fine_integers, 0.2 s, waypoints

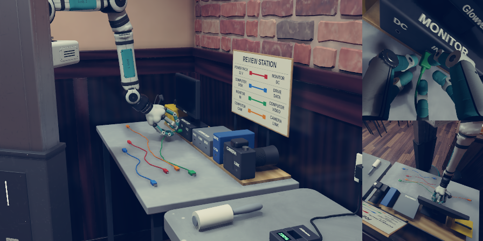R 574 -336 54, 42 -61 -67, -90 -36 -24, 35, tips 0 -25 147, 25 -8 147, 15 20 147, -15 21 147, -24 -8 147. Base. Camera -1182 -823 550, 94 24 -24, 25 -97 -1
57371,-33561,5411,21222,-16029,11160,3471,0,-2530,14661,2515,-802,14721,1485,1999,14695,-1509,2099,14701,-2388,-779,14711,0,0,0

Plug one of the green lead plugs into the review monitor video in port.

57407,-33470,5283,21392,-16080,10759,1988,0,-2086,14512,1780,-554,14428,1054,1514,14402,-1099,1516,14402,-1746,-575,14418,7,-11,-1
